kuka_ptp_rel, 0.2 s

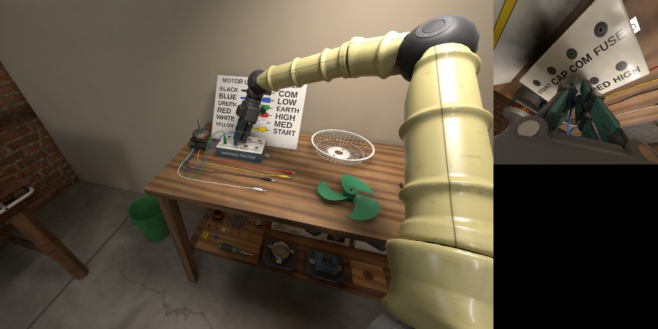R joints 131 38 35 86 144 61 110, 840 -283 82, 3 33 -94, -100 4 -1, 10. Torso joints 448. Head -21 37. Camera 130 -32 510, 74 -29 -61, -37 -93 0

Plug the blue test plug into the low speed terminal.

PTP_REL {A1 -0.31, A2 0.01, A3 -0.03, A4 -0.03, A5 -0.08, A6 -0.28, A7 -0.11}
GRIP(0.0)
